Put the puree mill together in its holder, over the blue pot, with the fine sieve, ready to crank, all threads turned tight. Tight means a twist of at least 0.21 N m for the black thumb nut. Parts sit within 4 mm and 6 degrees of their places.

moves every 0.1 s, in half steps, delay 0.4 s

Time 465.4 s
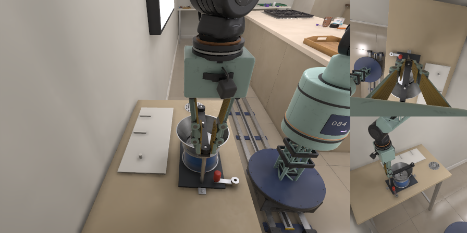C537 R519585333500600500401500512025e598427380

R499502496500538500508
R499502496500512500500
hold
R501498502498488501500
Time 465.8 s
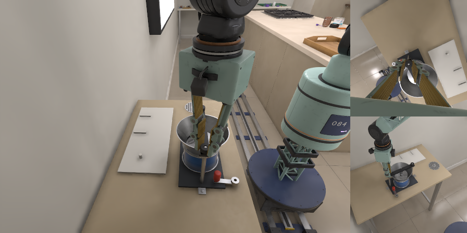C537 R519585333500600500429500570025e598427380

R501498502498458501500
R500498500500430500500
R500500500500420500500
R500502500500420500500
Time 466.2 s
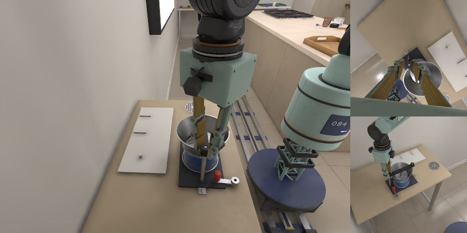C537 R519585332500600501432500573034e598427380

R500500500500420500500
R499500498500420500500
R500500500500420500500
R500500500500420500500
